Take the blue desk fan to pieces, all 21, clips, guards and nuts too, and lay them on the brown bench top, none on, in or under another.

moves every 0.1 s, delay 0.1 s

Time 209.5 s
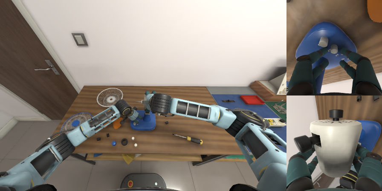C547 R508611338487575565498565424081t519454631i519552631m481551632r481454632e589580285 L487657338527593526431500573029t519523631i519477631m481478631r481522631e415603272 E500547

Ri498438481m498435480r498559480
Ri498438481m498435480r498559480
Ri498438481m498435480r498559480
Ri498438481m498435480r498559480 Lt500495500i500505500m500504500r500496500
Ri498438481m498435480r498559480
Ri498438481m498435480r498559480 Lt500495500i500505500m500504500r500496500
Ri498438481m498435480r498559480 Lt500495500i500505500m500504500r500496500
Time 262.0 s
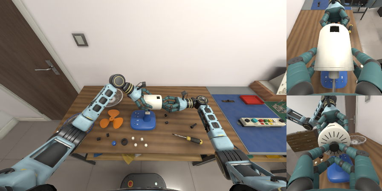C547 R531618338400509502503517599017t518483629i519517630m481505626r481496626e583609260 L506612339571570498498500400077t519546630i519453631m481452631r481548631e425599282 E500547

R502499499496500500500t500495500i500504500m500504500r500496500 Li503548489m503548490r503454491
R500498496477500501500t500493500i500506500m500511502r500488502 Li503548489m503548490r503454491
R498497493455500501500t500495501m500513504r500486504e501499502 Li503548489m503547490r503454491
R497495491439500501500t500498501i500503501m500512504r500487504 Li503548488m503548489r503454490
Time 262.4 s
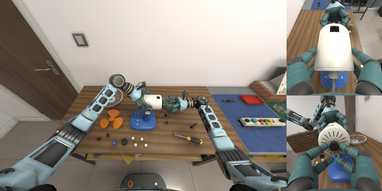C547 R531617338400509501503523597027t519478630i519521630m481511627r481490627e583609260 L506612339571570498498500400077t519546630i519453631m481452631r481548631e425599282 E500547

R498493491432500501500m500508503r500491503 Li503548488m503548489r503454490
R498492493430500501500m500505501 Li503548488m503548489r503454490
R499491494429500502500 Li503548489m503548490r503454491
R499490496428500502500 Li503548489m503548490r503454491
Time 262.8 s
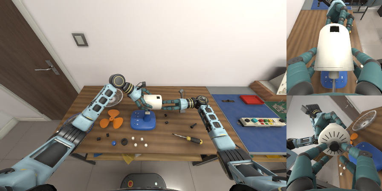C547 R531615335400505496502582557032t519476631i519524631m481522631r481477631e585608260 L506612340571570498498500400077t519546630i519453631m481452631r481548631e425599282 E500547

R500489498428500502500r500499500 Li503548489m503547490r503454491
R500489501428500501500 Li503548488m503548489r503454490
R499490503429500501500 Li503548488m503548489r503454490
R499491505429500502500 Li503548488m503548489r503454490
